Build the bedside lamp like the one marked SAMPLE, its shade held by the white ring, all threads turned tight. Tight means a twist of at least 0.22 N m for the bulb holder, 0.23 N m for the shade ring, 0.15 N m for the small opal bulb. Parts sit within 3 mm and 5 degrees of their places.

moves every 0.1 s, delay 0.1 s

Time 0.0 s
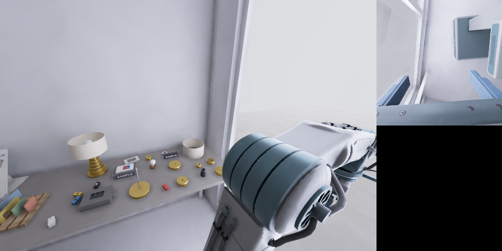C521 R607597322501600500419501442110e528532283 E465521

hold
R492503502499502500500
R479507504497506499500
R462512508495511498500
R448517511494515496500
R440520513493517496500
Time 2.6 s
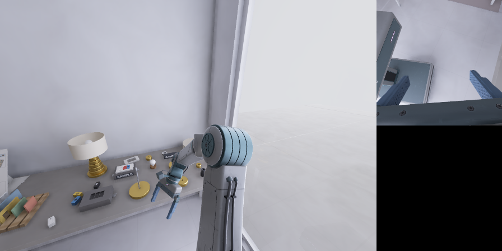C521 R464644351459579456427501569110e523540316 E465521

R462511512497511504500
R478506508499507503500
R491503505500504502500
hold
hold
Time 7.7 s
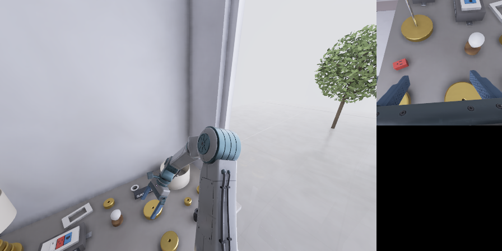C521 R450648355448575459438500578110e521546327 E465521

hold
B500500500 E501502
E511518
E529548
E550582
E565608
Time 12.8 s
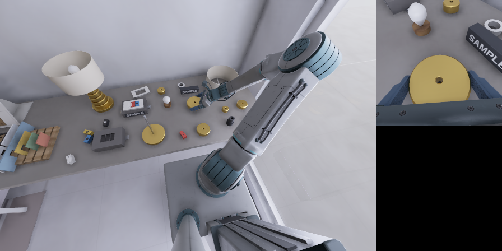C559 R508655387431568522530500595103e577548327 E488559

R473456483500486501500
R463458476500480501500
R457460473500477500500
R457459473500476500500
R457458472500477500500
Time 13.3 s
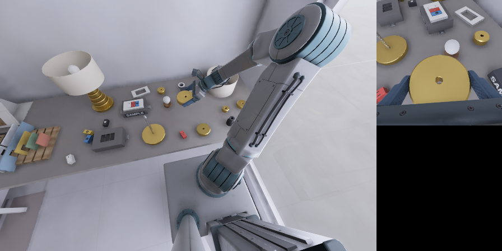C559 R489631375427569497496500600103e556531317 E488559

R459458473500477501500e478489491
R460459474500478501500e482492493
R465463477500480501500
R473471482500485500500
R482480488500490500500
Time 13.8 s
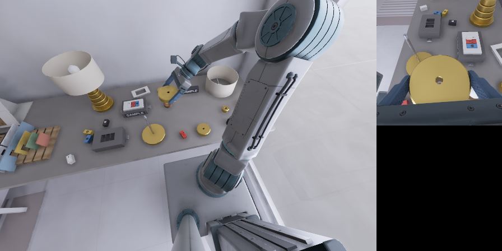C559 R472614363432569473463500593103e548527314 E488559

R491490494500495501500
R497496499499498501500
R500499500
R500500500500500500500
R501500500
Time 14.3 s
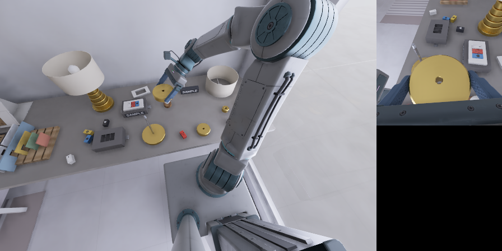C559 R468610361434568468456500590103e545527313 E488559

R499499498
R493498489
R484496477
R474494463
R468493455
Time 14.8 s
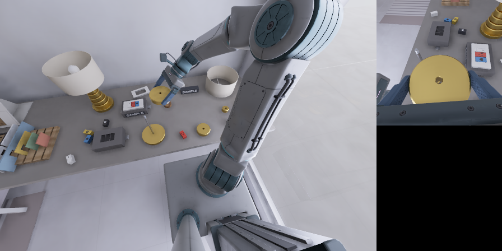C559 R464609355434568468457500590103e543525310 E488559

R468492453
R471492457
R479499468
R486507479
R493515490
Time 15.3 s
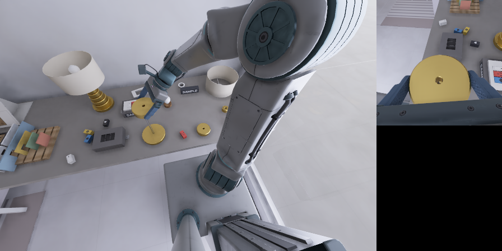C559 R449608333434569468456500590103e532519294 E488559

R497518496
R500512500
R501504500
hold
hold
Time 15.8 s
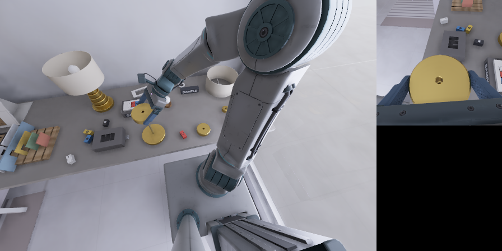C559 R448613332434568468456500590103e533520298 E488559

R500500500
R500501499
R500501499499500502500
R500502500499500503500e508503510
R500503500498500504500e509504512
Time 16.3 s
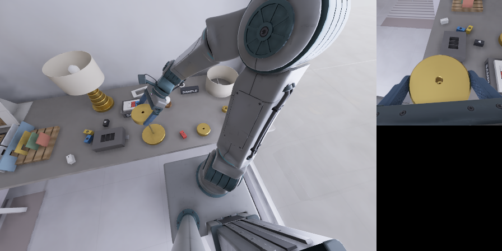C559 R448614332433567468456500590103e534520299 E488559

R501504500498500503500
R501505500499500502500
R502507501
R502509501
R501510500
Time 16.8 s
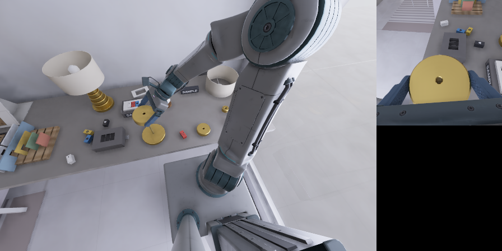C559 R448617332431564467456500590103e537522305 E488559

R502507500
hold
hold
hold
R501512500501500497500
R500525500502500495500
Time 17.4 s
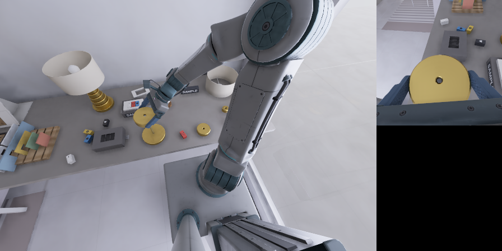C559 R448620332431564467456500590103e538524309 E488559

R500538499502500496500
R500544499
R500548499e509532553
R500548500
R500545500
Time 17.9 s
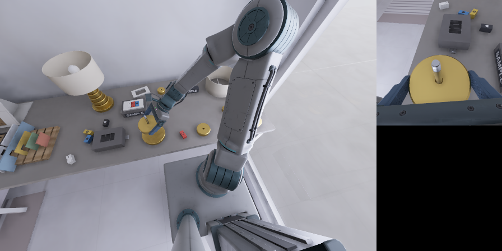C559 R448642332434568468457500590103e540537331 E488559

R500540499
R500529499
R500517499
R500507499
R500502499500500500510
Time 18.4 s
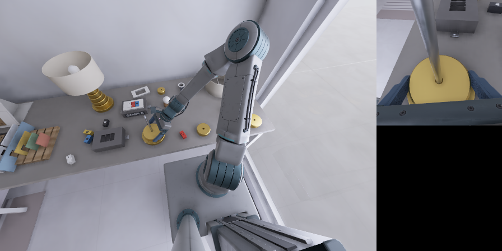C559 R448657332434568468457500590103e542548344 E488559

hold
hold
hold
hold
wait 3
R500500501
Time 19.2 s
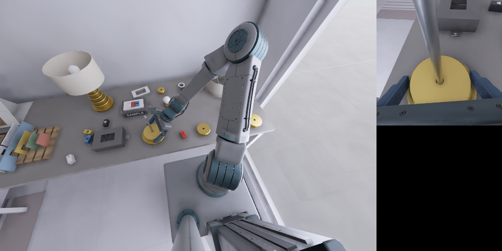C559 R448658332434568468457500590110e542549345 E488559

hold
R500499501
hold
hold
R506489503
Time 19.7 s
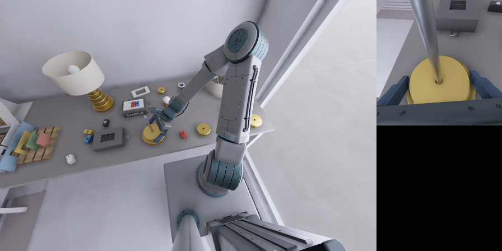C559 R448657332434568468457500590110e542549344 E488559

R513477505
R522469507
R529470508500501500500
R542476510500503500500
R553482509500504500500
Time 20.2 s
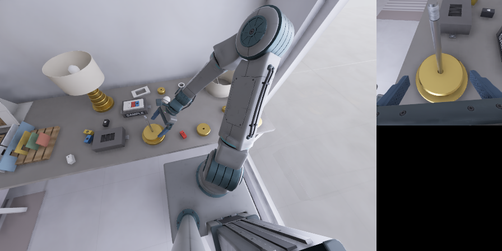C559 R458645335434568470458499591110e545537331 E488559

R560489510499506500500
R562494509499508500500e524489467
R563498508500510500500
R564499507500511500500
R564499508500513499500
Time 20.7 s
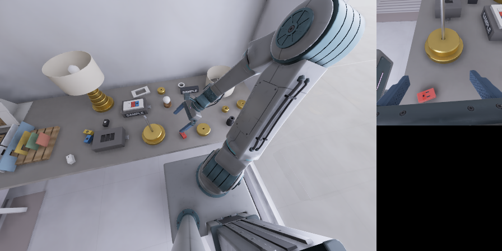C559 R489641340430568479471499596110e556529312 E488559

R564499508500516499500
R564498508500519499500
R564498508500521499500
R565497508500524499500e508496475
R565497508500527499500e508497476
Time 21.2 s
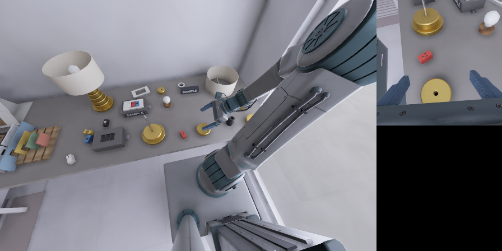C559 R526640345428569505507500600110e561525295 E488559

R566497508499529499500e506498478
R566497508499530499500e503498481
R567496507499532499500e502498482
R568496506499533498500
R568496506499533498500
